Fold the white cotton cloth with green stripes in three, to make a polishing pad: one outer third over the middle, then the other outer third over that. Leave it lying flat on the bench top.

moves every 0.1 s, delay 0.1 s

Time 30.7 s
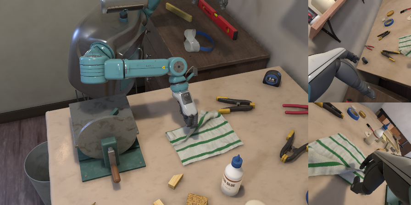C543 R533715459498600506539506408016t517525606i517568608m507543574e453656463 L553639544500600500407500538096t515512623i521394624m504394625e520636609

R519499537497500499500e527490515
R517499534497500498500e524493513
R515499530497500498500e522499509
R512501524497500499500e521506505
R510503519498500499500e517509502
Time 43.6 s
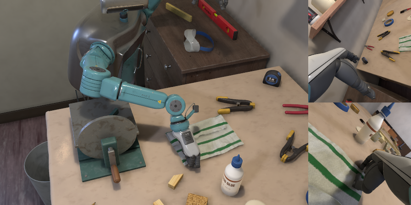C543 R531729419500600500539500408005t518533605i518562606m506544570e450668457 L553639544500600500407500538096t515512623i521394624m504394625e520636609

R499501502i500497500m500500497
R499501502t500502500i500497500m500500497
R499501503t500502500m500500497
R499501502t500503500i500497500m500500497
R499501502m500501498
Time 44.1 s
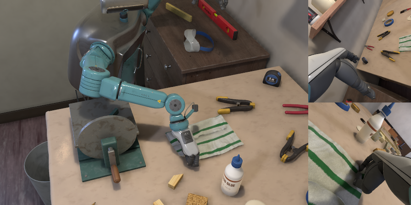C543 R530729421499600501539501408000t518537604i519557605m506544565e449667457 L553639544500600500407500538096t515512623i521394624m504394625e520636609

Rt500503500i500498500
Ri500498500m500501499
Ri500498500
Rt500502499i500497500
R500500500
R500498500t500503499
R500495501499500500500
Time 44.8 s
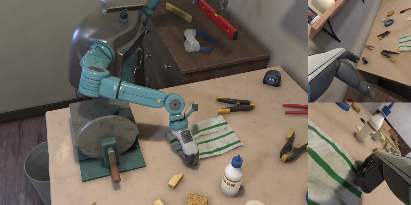C543 R530729421499600501539501408000t518540604i519555606m506545563e449667457 L553639544500600500407500538096t515512623i521394624m504394625e520636609

R500491502497500499500i500497499
R499489503496500498500
R498488504496500498500t500504499
R497486506496500498500
R496484509494500497500i501496499
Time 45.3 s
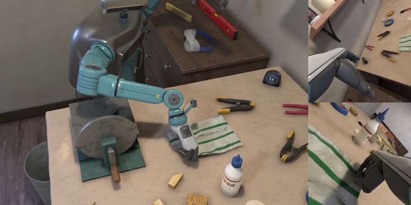C543 R529725422501600496539496408000t518540605i519555606m506545563e447666458 L553639544500600500407500538096t515512623i521394624m504394625e520636609

R496484510492500497500
R495485512491500497500
R494487514491500496500t500505498
R493488516490500496500
R493490517489500496500i500495498
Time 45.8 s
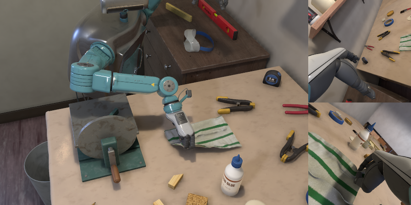C543 R527716428509598480538479410000t518540606i519555607m506545563e439663458 L553639544500600500407500538096t515512623i521394624m504394625e520636609

R492493518489500496500
R492496518490500496500
R492498517492500497500
R493499517494500497500
R493500516495500498500
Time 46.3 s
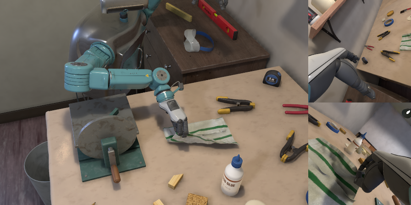C543 R523713437515592463536460415000t518540606i519555607m506545563e436663458 L553639544500600500407500538096t515512623i521394624m504394625e520636609

R493500515495500498500
R496500509
R499500503
hold
hold
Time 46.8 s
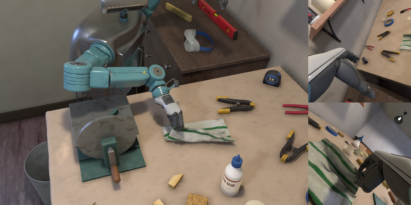C543 R521713442518589458535455418000t518540606i519555607m506545563e436663458 L553639543500600500407500538096t515512623i521394624m504394625e520636609

hold
hold
hold
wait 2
R500501504498502499500
R500503508496503499500
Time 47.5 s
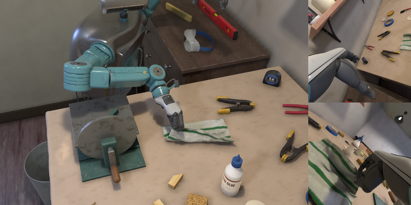C543 R521713442518589458534454418000t518540606i519555607m506545563e437662459 L553639543500600500407500538096t515512623i521394624m504394625e520636609

R500504511495504499500
R499504512495504498500
R498504513496504498500
R497505514496505499500
R497506515495506499500
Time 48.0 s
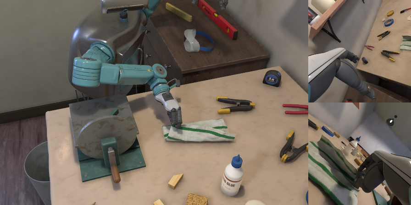C543 R520715448517584449526446420000t518540606i519555607m506545563e446659461 L553639544500600500407500538096t515512623i521394624m504394625e520636609

R497506516496506499500
R496506514499506500500
R495507513502505500500
R494507511503505501500
R495506509504505501500
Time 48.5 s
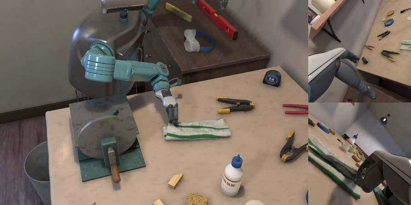C543 R518718455512583446518445419000t518540606i519555607m506545563e455657463 L553639544500600500407500538096t515512623i521394624m504394625e520636609

R496504506504504501500
R497503504504502501500
R498502502503501501500
hold
hold
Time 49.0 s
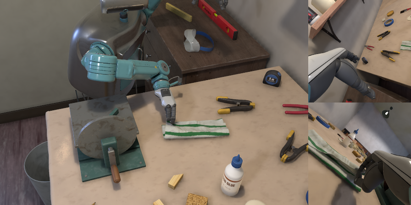C543 R516720457508587451515450415000t518540606i519555607m506545563e456658464 L553639544500600500407500538096t515512623i521394624m504394625e520636609

hold
R497500500501499500500
R495500499501498500500
R494500499501498500500
R494500499501498500500
R495501500503498501500
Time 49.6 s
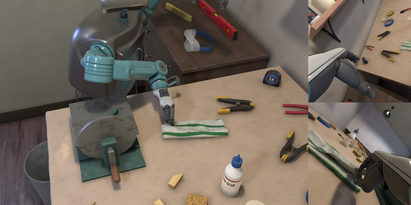C543 R514720457510587452517451414000t518540606i519555607m506545563e452658462 L553639544500600500407500538096t515512623i521394624m504394625e520636609

R495501500504497501500
R496502500504497501500
R497503499505498501500
R499504499506499501500
R500504499506500501500
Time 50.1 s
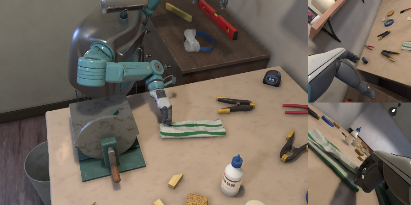C543 R512721457510591460522458412000t518540606i519555607m506545563e446660460 L553639544500600500407500538096t515512623i521394624m504394625e520636609

R500502500504500501500
hold
R500500500
hold
hold
hold
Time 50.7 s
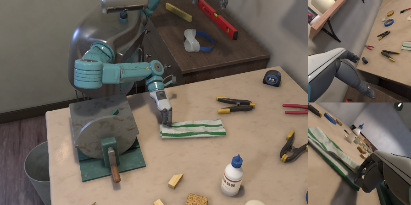C543 R512722457509593464522463410000t518540606i519555607m506545563e445661460 L553639544500600500407500538096t515512623i521394624m504394625e520636609

R500501500i501496498m500500501
Rt500501499i500499499m500500502
R499501501501500500500t500496500i500504500m500499506
R499501501i500503500m500499510
R499501502t500491501i499508501
R499500502501500501500t500496501i499503501m500500505
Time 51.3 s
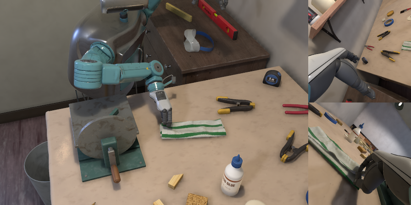C543 R511722458509593465522463410000t518537606i519558607m506544571e445661460 L553639544500600500407500538096t515512623i521394624m504394625e520636609

R499498504502500501500t500494501i499506500m500500502
R499497507503500501500t500497500i500502500
R499495509504500501500t500495500i500505500
R500492509504500501500t500498500i500502500
R500488508506500501500t499493500i499507499
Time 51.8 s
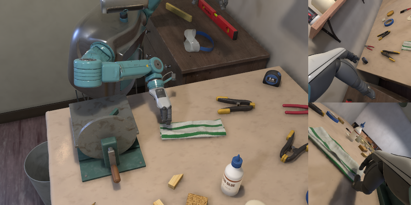C543 R511721461507595469523468408010t518529607i518565608m506544574e445660460 L553639544500600500407500538096t515512623i521394624m504394625e520636609

R499484506508500502500t499498500i499502500
R499478504509500502500t499493500i499506500
R500474502509500502500t500497500i500502500
R500472501508500502500t499492500i499507499
R500471501508500502500t500498500i500502500
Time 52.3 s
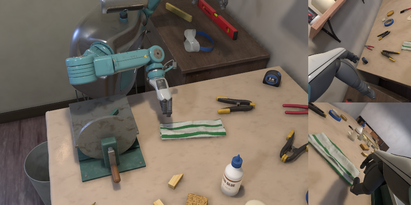C543 R511709464504599485524484404022t517521607i517572607m506544574e439657461 L553639544500600500407500538096t515512623i521394624m504394625e520636609

R500469500508500502500t499494500i499506500
R500467500508500502500t500497500i500503500
R500465499507500502500t499492506i499508507
R501466499507500502500t499490512i499512515
R500478500t499487516i499515516
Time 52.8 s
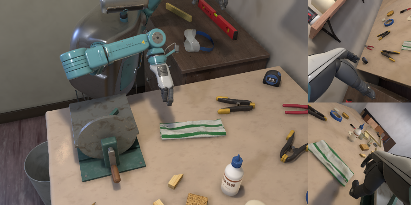C543 R510693465501600497524497403034t516514610i516581612m506544574e436653463 L553639544500600500407500538096t515512623i521394624m504394625e520636609

R500492500t498483511i500516509
R500500500500500500500t501483505i500512503
Rt502486500i500508500
Rt501493499i501506499
Rt499497499i500503499
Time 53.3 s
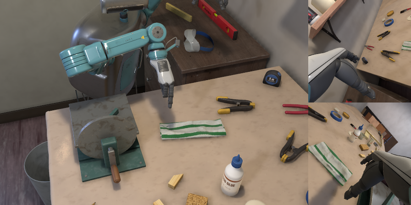C543 R510689465500600500524500403069t516490624i515603625m506544574e436652465 L553639544500600500407500538096t515512623i521394624m504394625e520636609

Ri500502499
hold
Rt500499500
hold
hold
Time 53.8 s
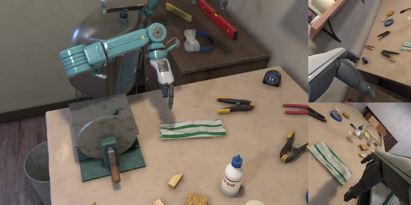C543 R510689465500600500524500403072t515488623i515605623m506544574e436652465 L553639544500600500407500538096t515512623i521394624m504394625e520636609

hold
hold
hold
hold
hold
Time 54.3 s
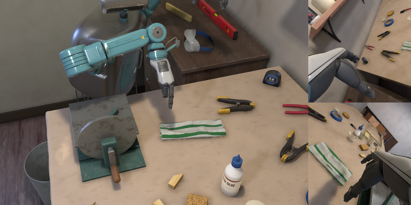C543 R510689465500600500524500403072t515488623i515606623m506544574e436652465 L553639544500600500407500538096t515512623i521394624m504394625e520636609

hold
hold
hold
hold
hold
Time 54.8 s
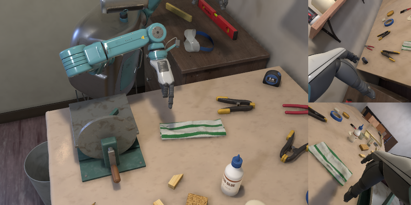C543 R510689465500600500524500403072t515488623i515606623m506544574e436652465 L553639544500600500407500538096t515512623i521394624m504394625e520636609

done
